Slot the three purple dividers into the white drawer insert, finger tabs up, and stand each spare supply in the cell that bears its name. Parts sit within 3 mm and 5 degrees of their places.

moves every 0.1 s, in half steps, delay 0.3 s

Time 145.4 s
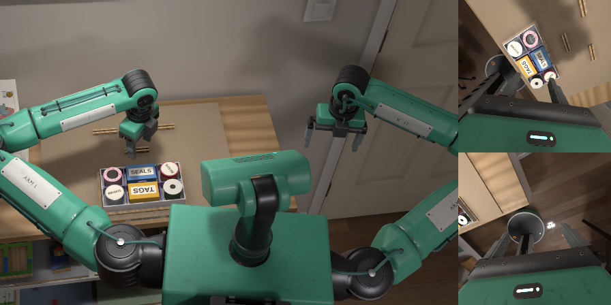C552 R593824513499600499600501498110e677782474 L475847522500600500547500588060e394805478

hold
hold
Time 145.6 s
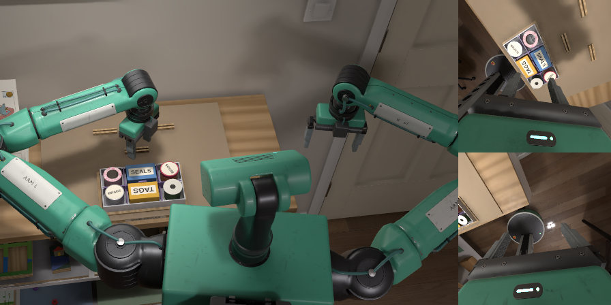C552 R593824513499600499600501498110e677782474 L475847522500600500547500588060e394805478

done
